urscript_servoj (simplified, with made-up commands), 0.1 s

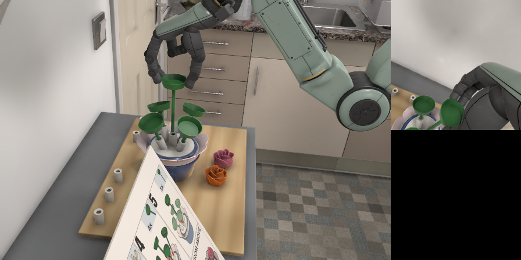R joints -13 24 116 -8 -102 9, 648 124 257, 3 1 -100, 100 0 3, 48, tips 20 22 148, 31 89 150, 9 90 150, -13 52 67. Torso joints 788. Camera 359 838 603, 27 -81 -52, -94 -34 5
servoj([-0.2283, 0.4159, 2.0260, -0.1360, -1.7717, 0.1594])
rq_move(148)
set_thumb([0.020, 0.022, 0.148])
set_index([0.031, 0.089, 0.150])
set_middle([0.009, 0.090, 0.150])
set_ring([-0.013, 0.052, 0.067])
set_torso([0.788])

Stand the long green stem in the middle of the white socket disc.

servoj([-0.2277, 0.4000, 2.0203, -0.1349, -1.7497, 0.1621])
rq_move(181)
set_thumb([0.020, 0.034, 0.147])
set_index([0.030, 0.084, 0.149])
set_middle([0.008, 0.084, 0.149])
